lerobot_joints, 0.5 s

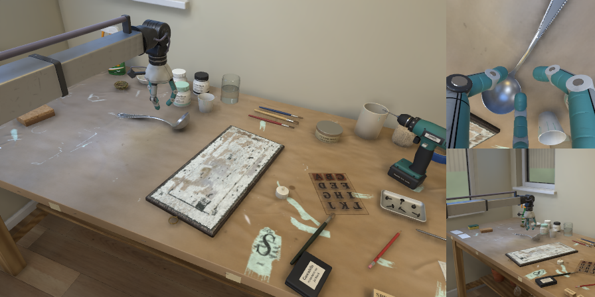R joints 50 266 266 0 -90 -11, 680 -741 892, -1 0 -100, 79 -62 0, 37, tips 0 -27 147, 23 13 147, -23 13 147. Torso joints 658. Camera -300 -514 1439, 72 -36 -60, -40 -91 7
{"j1.pos": 49.6, "j2.pos": 266.3, "j3.pos": 266.3, "j4.pos": -0.4, "j5.pos": -90.0, "j6.pos": -11.4, "grip.pos": 26, "thumb_x.pos": 0.0, "thumb_y.pos": -27.0, "thumb_z.pos": 146.6, "index_x.pos": 22.9, "index_y.pos": 13.1, "index_z.pos": 146.6, "middle_x.pos": -23.0, "middle_y.pos": 13.2, "middle_z.pos": 146.7, "t1.pos": 658.2}

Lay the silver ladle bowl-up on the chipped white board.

{"j1.pos": 49.4, "j2.pos": 268.4, "j3.pos": 268.4, "j4.pos": -0.4, "j5.pos": -90.0, "j6.pos": -11.1, "grip.pos": 27, "thumb_x.pos": 0.0, "thumb_y.pos": -27.0, "thumb_z.pos": 146.9, "index_x.pos": 23.1, "index_y.pos": 13.4, "index_z.pos": 146.7, "middle_x.pos": -23.4, "middle_y.pos": 13.3, "middle_z.pos": 146.8, "t1.pos": 655.4}
